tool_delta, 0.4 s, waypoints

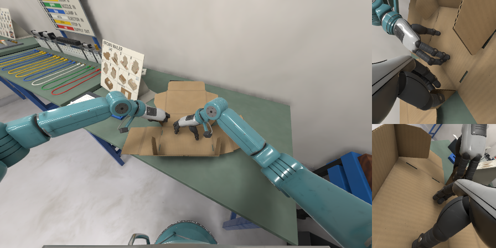R 2 487 361, -1 100 1, -92 -2 38, 92, tips 15 -9 124, 21 99 126, 5 97 124. L -125 443 417, -1 86 51, -100 0 -2, 14, tips 15 -32 124, 21 -61 125, 4 -61 125. Base. Head 0 49. Camera 1302, 0 75 66, 100 0 0

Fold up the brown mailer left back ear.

R500497514502501499496t500504501i500499500m499501501 L490500506501519500499t500501500i500500500m500501500 B500500500
